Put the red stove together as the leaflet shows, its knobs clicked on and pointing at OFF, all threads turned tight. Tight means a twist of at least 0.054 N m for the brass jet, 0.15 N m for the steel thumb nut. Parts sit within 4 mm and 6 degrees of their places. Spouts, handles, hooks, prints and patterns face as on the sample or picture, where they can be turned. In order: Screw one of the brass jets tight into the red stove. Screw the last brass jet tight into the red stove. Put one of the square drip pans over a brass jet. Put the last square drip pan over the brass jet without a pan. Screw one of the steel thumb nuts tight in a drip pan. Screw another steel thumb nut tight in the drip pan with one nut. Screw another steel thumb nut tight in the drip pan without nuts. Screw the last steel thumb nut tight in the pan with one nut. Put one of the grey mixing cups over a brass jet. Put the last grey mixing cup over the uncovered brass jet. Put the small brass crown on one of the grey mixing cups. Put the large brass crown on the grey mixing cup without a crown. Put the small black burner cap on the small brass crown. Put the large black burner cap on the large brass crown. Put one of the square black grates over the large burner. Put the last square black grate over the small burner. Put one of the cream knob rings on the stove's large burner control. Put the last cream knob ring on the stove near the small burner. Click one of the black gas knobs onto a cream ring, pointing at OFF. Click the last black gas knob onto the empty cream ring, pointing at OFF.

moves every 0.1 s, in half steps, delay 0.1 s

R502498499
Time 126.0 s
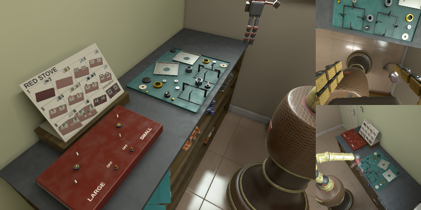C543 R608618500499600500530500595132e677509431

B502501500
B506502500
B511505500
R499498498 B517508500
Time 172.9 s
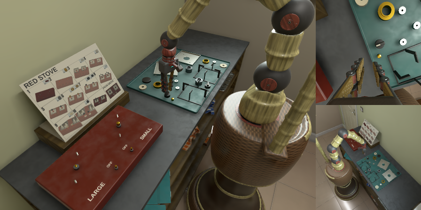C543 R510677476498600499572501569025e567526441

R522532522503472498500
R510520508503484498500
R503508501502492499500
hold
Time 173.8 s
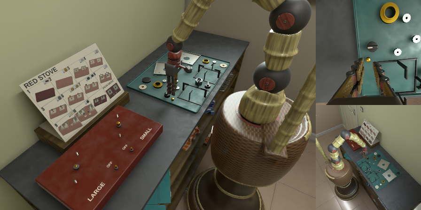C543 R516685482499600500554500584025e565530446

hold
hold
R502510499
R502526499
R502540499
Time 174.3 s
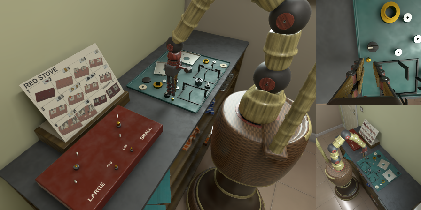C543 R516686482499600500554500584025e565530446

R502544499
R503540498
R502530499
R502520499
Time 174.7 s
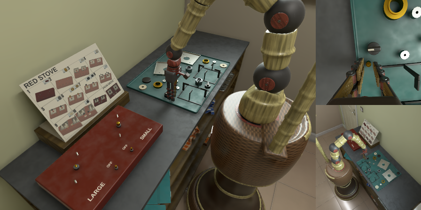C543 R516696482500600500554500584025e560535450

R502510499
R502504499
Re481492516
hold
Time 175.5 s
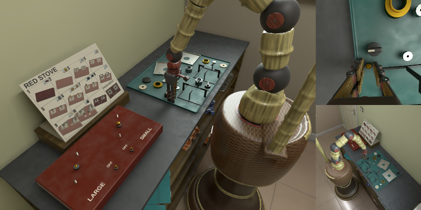C543 R516698482499600500554500584025e557537452

hold
hold
hold
hold
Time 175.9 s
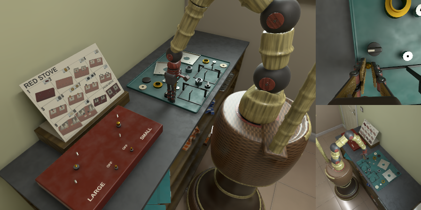C543 R516698482499600500554500584014e557537452

hold
hold
hold
hold
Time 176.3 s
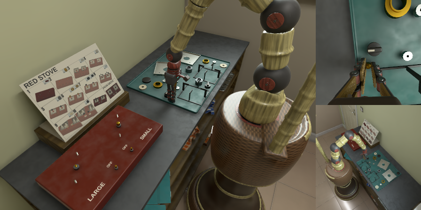C543 R516698482499600500554500584013e557537452

R502484499
R502466499
R501442497500494500500
R494426490500482500500
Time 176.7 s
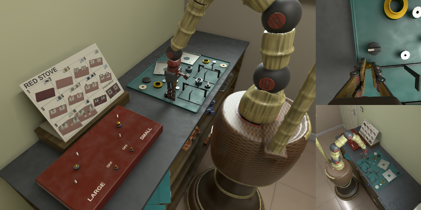C543 R516694482499600500554500584013e559535451

R470422462500456500500
R443432431500430500500
R426448411499416498500
R420462403499414498500
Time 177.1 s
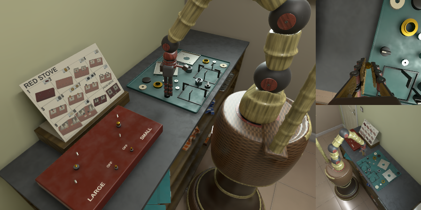C543 R508679472499600501519499598013e564527441

R419470402498414501500
R420472403497414502500
R421472402497414502500
R420474403498414501500
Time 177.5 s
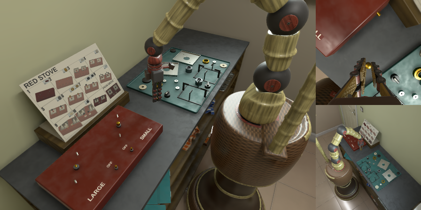C543 R491673451500600501458499591013e559526431

R419472402498414501500
R419474402498414501500
R419478402498414501500
R418480404498414501500
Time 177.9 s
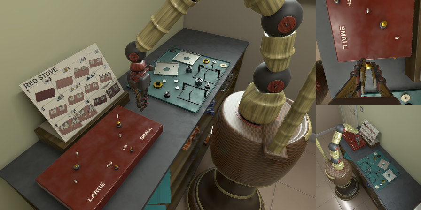C543 R473668430500600501413499550013e552527423

R417484403497414499500
R417488403498414501500
R419496402498416501500
R419498402497416502500
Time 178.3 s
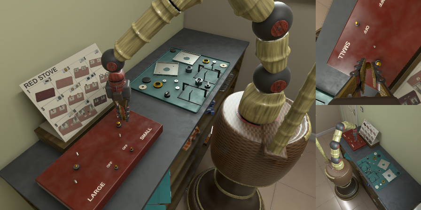C543 R456665409500600501401500489013e542533414

R419500402497414502500
R419500402498414501500
R419502402498416501500
R420502403498416501500
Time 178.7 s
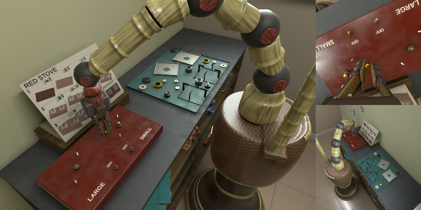C543 R438666388501600500426501433013e530542404

R423502409497420502500
R430506416498426504500
R441512428498436504500
R454518441498444501500
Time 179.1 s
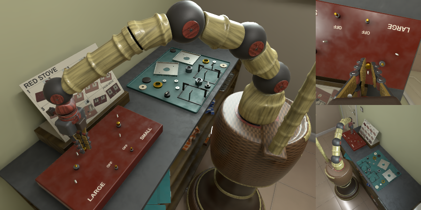C543 R422667369500600500473500404013e519556394

R466522458498456501500
R478526474499468503500
R490522487499478503500
R498512497498488501500
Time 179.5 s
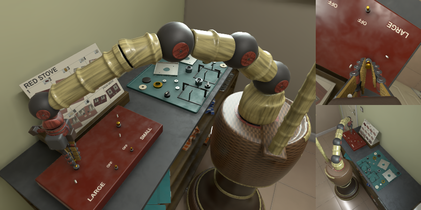C543 R415673360500600500503500400013e512567389

hold
R504498502
hold
hold
hold
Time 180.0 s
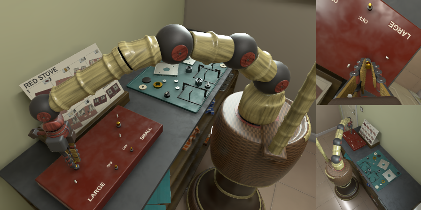C543 R415675360500600499506499400013e511569388

hold
R505494504
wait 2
R504496502500498500500
hold
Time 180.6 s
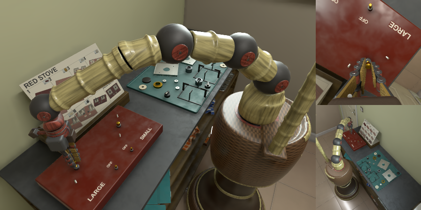C543 R415674360500600499506499400013e511569389

hold
R504500502500496500500
R504502502500490500500
R504506502
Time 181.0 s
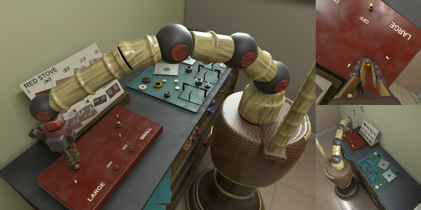C543 R415675360500600499508499400013e511569389

R503506501
R504508502
R504506502
R504506502
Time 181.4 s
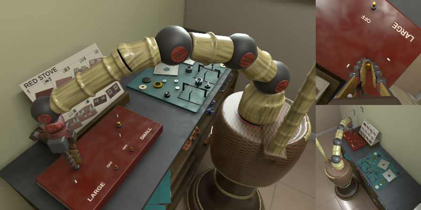C543 R415677360500600500511500401013e511570388

R503506501
hold
hold
R504500502501546502500
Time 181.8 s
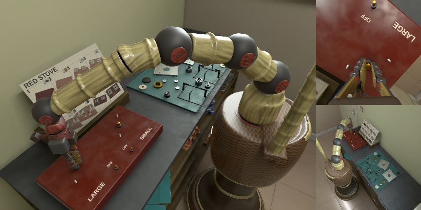C543 R415678360500600499511499401013e510571388

R504500502501594502500
R504500502500616500500
R504500502500618500500
R504500502500618500500
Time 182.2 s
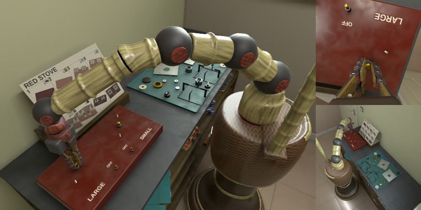C543 R415678360499600499459499409013e511571388

R504500502500618500500
R504500502500618500500
R505500501500618500500
R505498501500618500500
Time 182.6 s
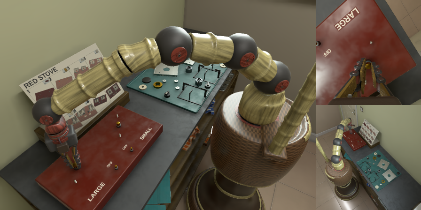C543 R415678361499600499405499470013e511571388

R505498501500618500500
R505498501500618500500
R505498501500618500500
R505498501500618500500
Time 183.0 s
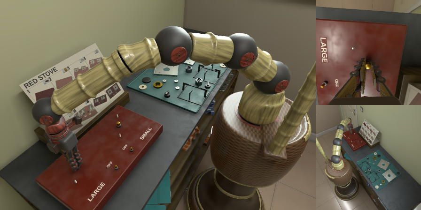C543 R415678361499600500415500552013e511570388

R504498500500618500500
R504498500500618500500
R503498501500616500500
R503498501500616500500
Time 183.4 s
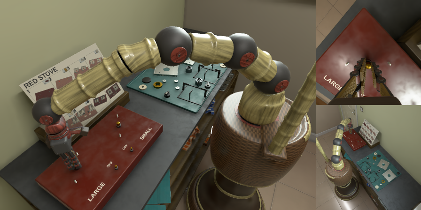C543 R415678361500600500484500599013e511571388

R503498501501616502500
R503498501501616502500
R503498501501618502500
R503498501499618503500
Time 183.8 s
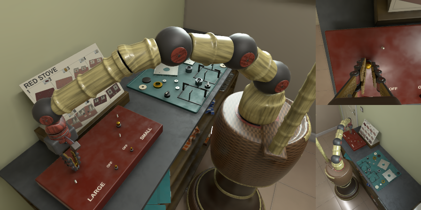C543 R415678361500600500563500578013e511571388

R503498501499616503500
R503498501500616500500
R503498501500616500500
R504498502501616502500
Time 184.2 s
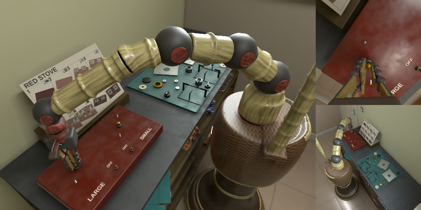C543 R415678361500600499600500504013e511571388

R504498502501618502500
R504496502501618502500
R504496502501608502500
R504496502500568500500
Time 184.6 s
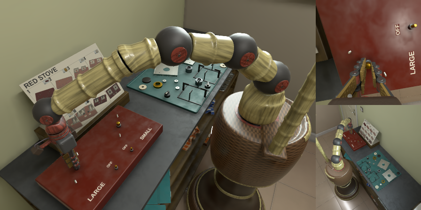C543 R415678360500600499568500427013e511570389

R504496502500526500500
hold
hold
R504496502500500500515
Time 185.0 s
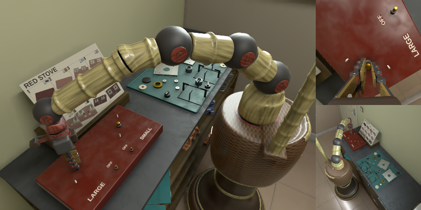C543 R415678360499600499543499410013e511570389

hold
hold
hold
hold
R503496501
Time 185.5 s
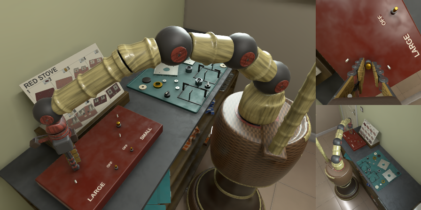C543 R415678361500600499543499410025e511570389

R503496501500492500500
R503496501500454500500
R503494501501410502500
R503494501501388502500
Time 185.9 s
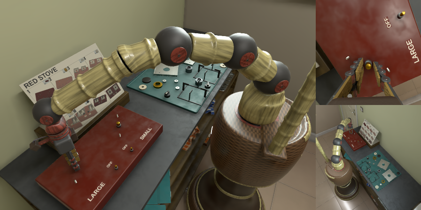C543 R415679361500600499562500422028e511571389

R504494502500384500500
R504496502500384500500
R504496502500384500500
R503496501500384500500
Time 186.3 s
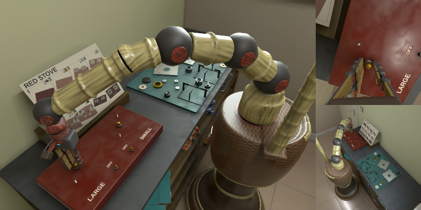C543 R415678361499600500600501494028e511570389

R503496501500382500500
R503496501500382500500
R504496502500384500500
R504496502500384500500
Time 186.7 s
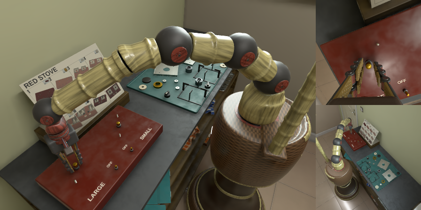C543 R415678361499600499570501572028e511570388

R504496502500384500500
R504496502500384500500
R503496501500384500500
R503496501500384500500
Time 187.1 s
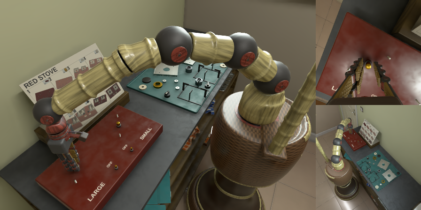C543 R415678361499600499493501600028e511570389

R504496500500384500500
R504494502500382500500
R504494502500382500500
R504496502500384500500
